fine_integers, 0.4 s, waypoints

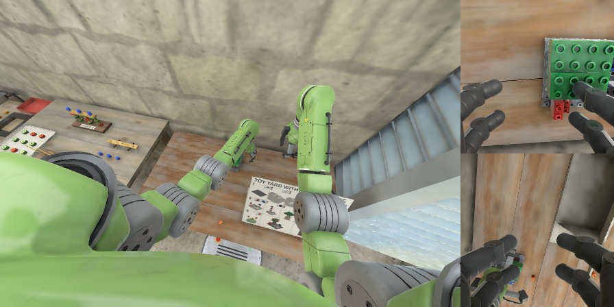R 513 -127 354, 0 0 -100, -97 -25 0, 40, tips 18 -28 146, 18 28 147, -18 28 147, -18 -28 147. L 586 58 103, 1 1 -100, 10 100 1, 71, tips 19 43 146, 18 -44 146, -18 -43 146, -18 43 147. Base. Camera 98 17 897, 52 14 -85, 25 -97 0
51307,-12723,35355,-24789,19298,-10,3996,1848,-2785,14626,1842,2810,14693,-1842,2753,14670,-1842,-2768,14693,58595,5780,10322,1502,31332,199,7149,1857,4349,14554,1842,-4400,14644,-1842,-4319,14646,-1842,4337,14653,0,0,0

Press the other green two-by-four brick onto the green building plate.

51473,-12739,35268,-24800,19308,5,4101,1867,-2860,14704,1842,2803,14699,-1842,2778,14676,-1842,-2740,14686,58279,5808,8925,1429,31437,40,7154,1847,4467,14638,1842,-4334,14690,-1842,-4306,14647,-1842,4286,14619,-14,67,5
